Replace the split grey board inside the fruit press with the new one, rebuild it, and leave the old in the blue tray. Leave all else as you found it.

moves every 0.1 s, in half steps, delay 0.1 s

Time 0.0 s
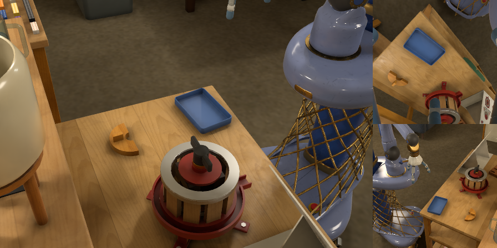C543 R538636514500600499566499425142t500418647i571541647m429541647e614547522

hold
B502504495
B509513481
B518523464
B525532450
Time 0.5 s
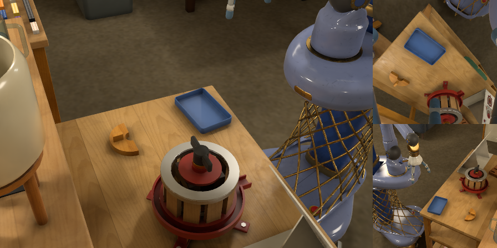C543 R538636513500600499563499423142t500418647i571541647m429541647e615547519

B528537441
B529538439
B528536443
B523530453
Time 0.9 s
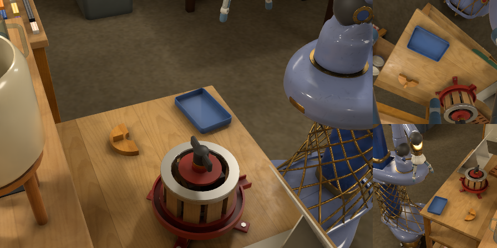C543 R537636507500600499549499413142t500418647i571541647m429541647e613547501

B516521467
B508511484
hold
hold
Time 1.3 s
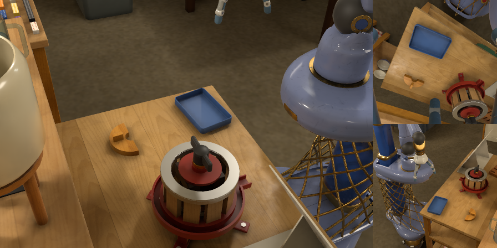C543 R536636505500600500541500409142t500418647i571541647m429541647e611547491

hold
hold
hold
hold
R493504475500502500500t500505500i496498500m504498500
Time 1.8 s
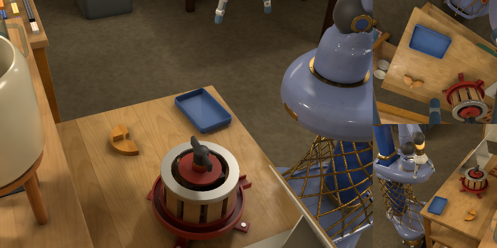C543 R536636505500600499541499409142t500418647i571541647m429541647e611547491

R486508445500508500500t500510500i491495500m509495500
R478510418500524500500t500511500i490494500m510494500
R473512398500544500500t500510500i491495500m509495500
R471514388500566500500t500507500i491495500m509495500
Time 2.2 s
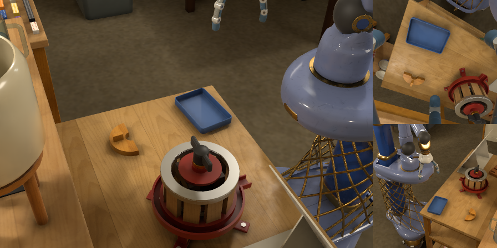C543 R534638497500600500536500407132t500426647i564537647m436537647e609547490

R469516384498582501500t500505500i491495500m509495500
R469516384498588501500t500505500i491495500m509495500
R469516384498588501500t500506500i497498500m503498500
R469516384499588503500t500507500i497498500m503498500
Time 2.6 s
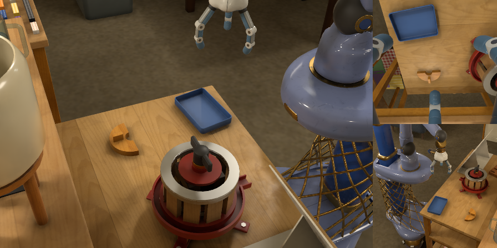C543 R527641469501600501476501403106t500436647i552530647m448530647e599547487

R469516384499590503500t500501500i499499500m501499500
R468516383496590502500t500504500i489493499m511493499
R469516384496588502500t500499500i499500500m501499500
R469516384497588503500t500504500i500501500m500500499
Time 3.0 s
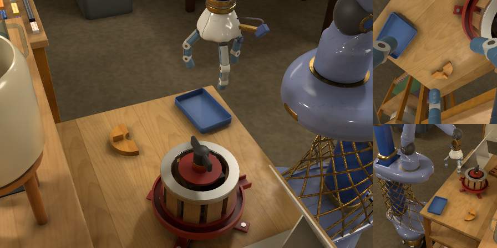C543 R520645444501600501420501440096t500441647i547527647m453527647e584551481

R469516384499586503500i503502500m497502500
R467516385498572501500
R470516393496552502500
R477512416497530503500
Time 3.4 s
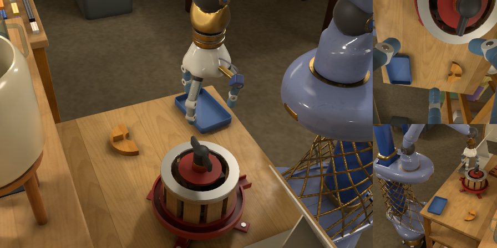C543 R514648418501600501400501498094t500444647i547527647m453527647e571559467

R483508439499512503500
R490504469
hold
R500500500498500501500
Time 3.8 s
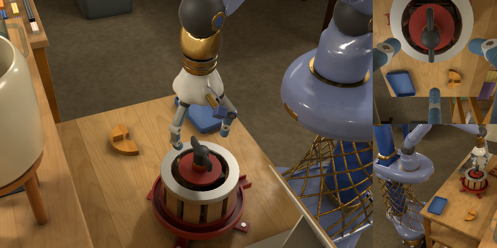C543 R510650404500600501401500512094t500445647i547527647m453527647e566565458

hold
R500500500
hold
R498498501
R498498501
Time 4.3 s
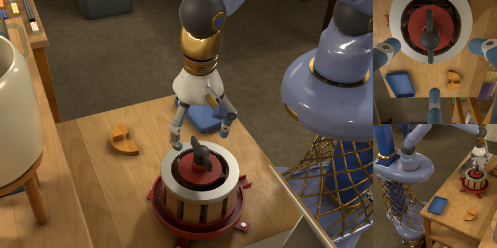C543 R510650404500600500401500512094t500445647i547527647m453527647e566565458

hold
R500498500
hold
hold
R487514515
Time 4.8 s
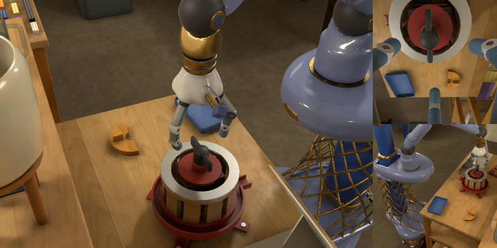C543 R510650404500600500401500512094t500445647i547527647m453527647e566565458

R474532530
R469546532
R474550530500498500500
R486542517
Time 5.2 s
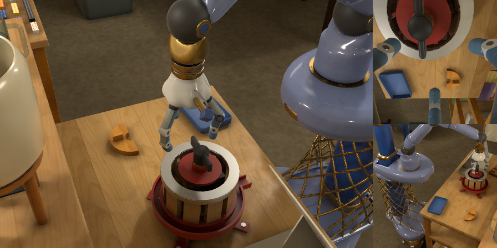C543 R504658409500600500401500512094t500445647i547527647m453527647e563567459

R494530507
R500516500
hold
hold
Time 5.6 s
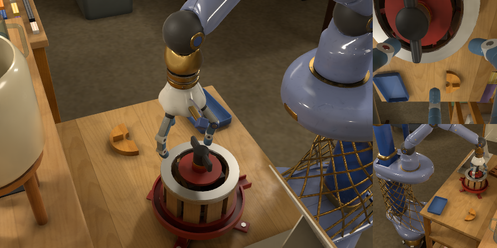C543 R503663411500600500401500511094t500445647i547527647m453527647e560569459

hold
R490500502
R480500505
R478500504
R478498501
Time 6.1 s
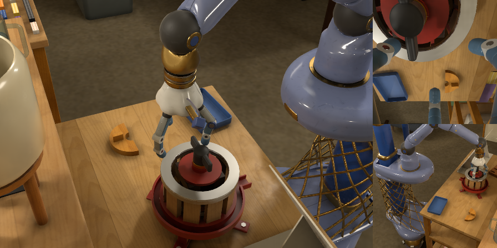C543 R501664411500600500401500511094t500445647i547527647m453527647e559570459

R481498498
R480500496
R479500492t500502499
R477500489
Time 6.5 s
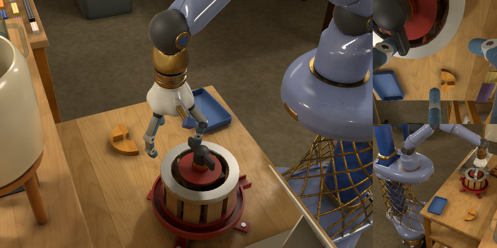C543 R497663411500600500401500511095t500443647i547527647m453527647e556573458

R477500480
R477500469t500503500
R484498457
R499498445
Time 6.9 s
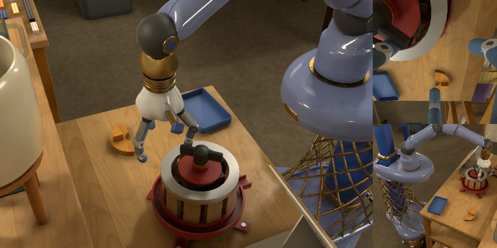C543 R492663406500600500401500511094t500444646i547527647m453527647e553578455

R522498443
R545500449
R561498474
R568498504t500498500
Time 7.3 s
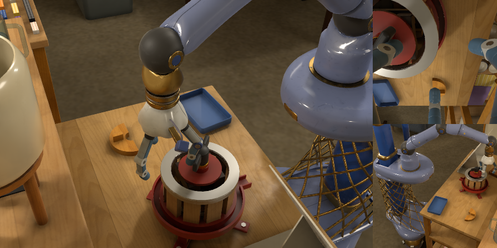C543 R494663396500600500401500511092t500448646i547527647m453527647e554582448

R560496534
R539498557t500496501
R507498567
R477498565t500497500
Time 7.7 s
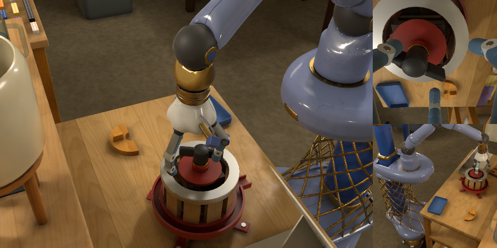C543 R508663401499600500401499511093t500446647i547527647m453527647e562570454

R451498547
R433498522
R433498489t500503500
R445498462t500504500
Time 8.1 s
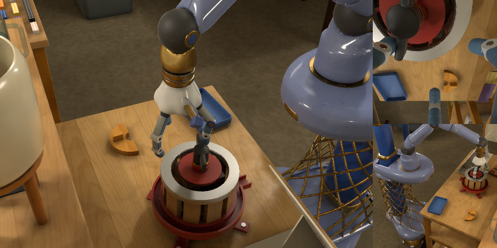C543 R499662410500600500401500511096t500441647i547527647m453527647e558571458

R471500441t500505500
R499500430
R531500439t500503500
R553498458
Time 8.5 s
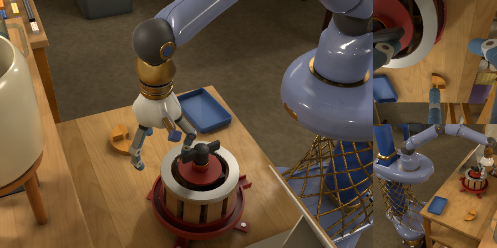C543 R492662399501600500401501511093t500446647i547527647m453527647e552582450

R565496488t500499500e534458511
R567498517
R550498545t500497500
R527496563t500496500
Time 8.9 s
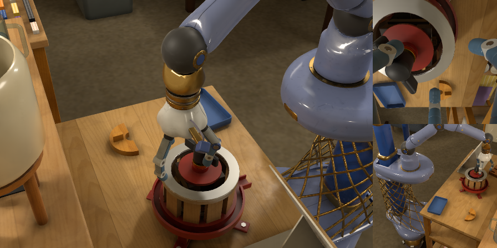C543 R505662396500600500401500511091t500448647i547527647m453527647e559574451

R492496568t500496500
R464498561
R443500535
R433498507
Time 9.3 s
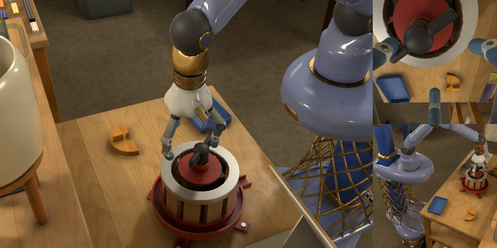C543 R504661409500600500401500511095t500443647i547527647m453527647e561568459

R438500476500500500500
R453500451t500503500
R482500433t500504500
R512500431t500504500
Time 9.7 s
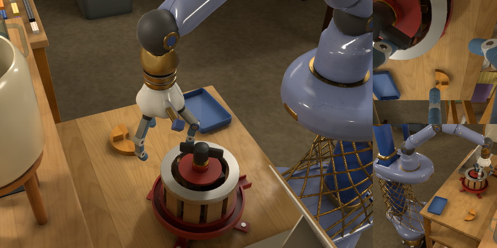C543 R492661405501600500401501511095t500442646i547527647m453527647e553578454

R542498448
R561498470
R567496502
R563496531t500498500
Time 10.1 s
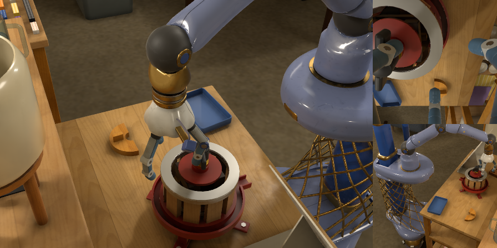C543 R499661394500600500401500511092t500448646i547527647m453527647e556579449

R541496556t500497500
R511498567t500497500
R479498565t500497500
R453498550
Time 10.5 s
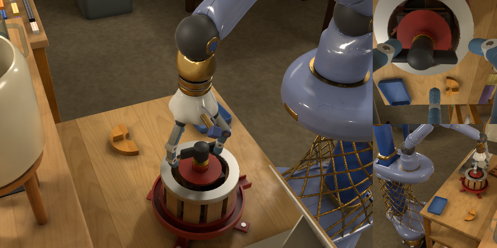C543 R508661404500600500401500511093t500445646i547527647m453527647e563568456

R436498523
R429498493
R443500462t500503501
R466500441
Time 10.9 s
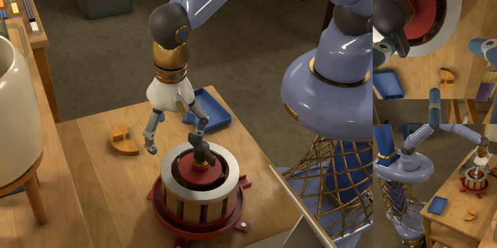C543 R495660409500600500401501511096t500442646i547527647m453527647e556573457

R500500432t500504500
R527500435
R552498456
R567498482
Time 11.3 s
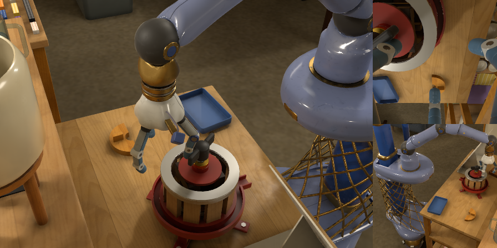C543 R494660396500600500401500511092t500447647i547527647m453527647e553582449

R564496510t500498500
R549496530
R530498537t500497500
R517498536t500497500
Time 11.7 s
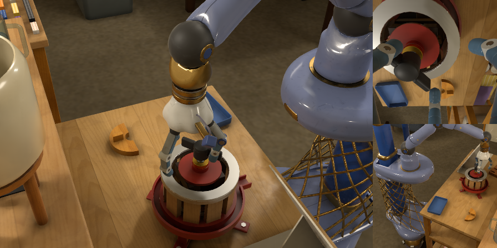C543 R507660397500600500401500511092t500447647i547527647m453527647e562572452

R506498528t500497500
R502500519
R509500505
R516502492
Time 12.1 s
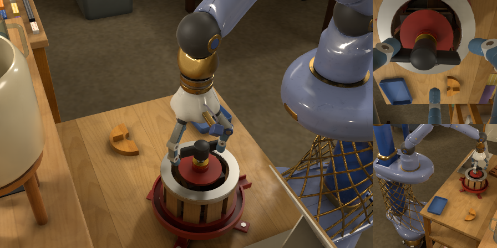C543 R509660403500600500401500511094t500444647i547527647m453527647e564568455

R521504488
R517502490t500501500
R510500493
hold
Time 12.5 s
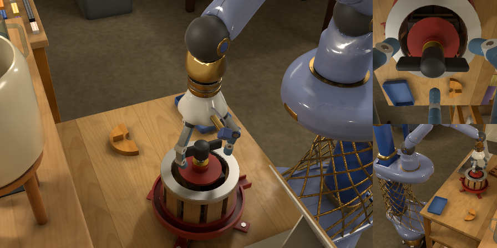C543 R513660401500600500401500511094t500444647i547527647m453527647e566567455

hold
hold
Rt500518500i488493500m512493500
Rt500517500m511494500
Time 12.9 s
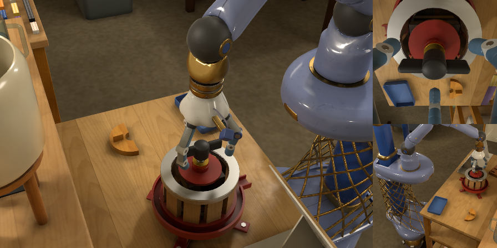C543 R513660401500600500401500511093t500445647i547527647m453527647e566567455

Rt500516500i489494500m511494500
Rt500512500i490494500m510495500
Ri491495500m509495500
Ri492495500m509495500
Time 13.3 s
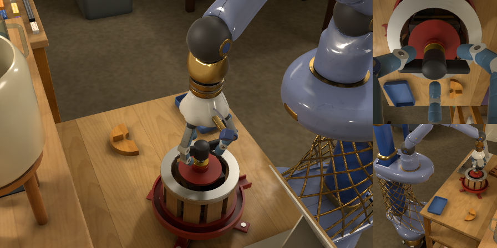C543 R513660401500600500401500511057t500467647i533519647m467519647e566567455

hold
Rm503498500
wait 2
Rt500506500i495497500m505497500
hold
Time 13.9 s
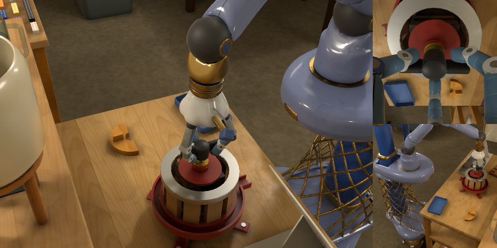C543 R513660401500600500401500511045t500470647i526515647m474515647e566567455

Rt500506500i495497500m505497500
Rt500506500i495497500m505497500
Rt500506500i495497500m505497500
Rt500507500i495497500m505497500
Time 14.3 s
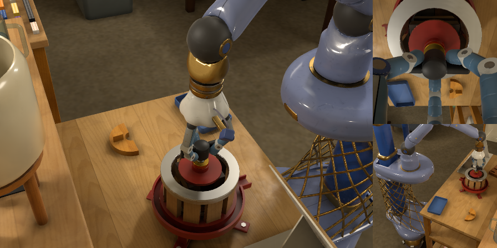C543 R513660401500600500401500511032t500476647i521512647m479512647e566567455

Rt500507499i495497499m500500499
Rt500504498i497499498m503498498
Rt500512494i488493493m514492493
Rt500519490i479488487m524486487
Rt500524487i473485483m529483482
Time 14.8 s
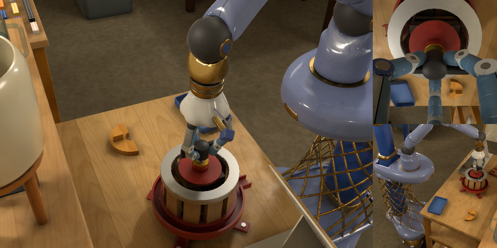C543 R513660400500600500401500511027t500479648i518510647m480512647e566567455

hold
Rm527483483
hold
Rm526482483
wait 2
R501498502500458500500
R501498502500418500500
R501498502500406500500e481502522
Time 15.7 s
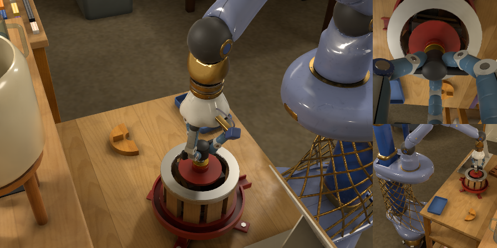C543 R514661400500600500401500489024t500480647i516510646m482511646e565567455

R499498503500404500500
R499498503500404500500
R499498503500404500500
R499498503499404498500
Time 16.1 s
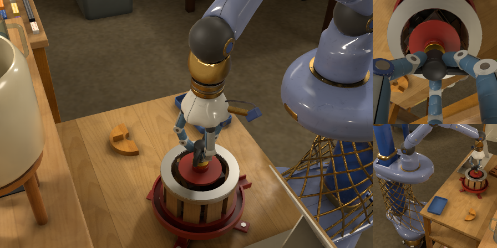C543 R514660401499600500427500431024t500480647i516510646m482511646e562568459

R499498503499406498500
R499498503500404500500
R497498503500404500500
R497496503500404500500
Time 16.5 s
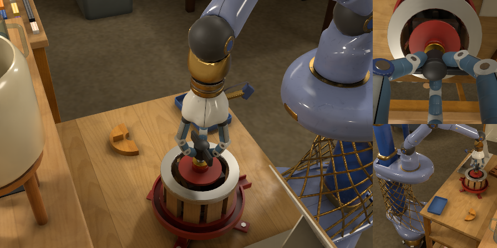C543 R514660401500600500502500400024t500480647i516510646m482512646e558569463

R499496503500404500500i475485484m526481482
R498496501500404500500
R496494502500402500500
R496494502501404502500
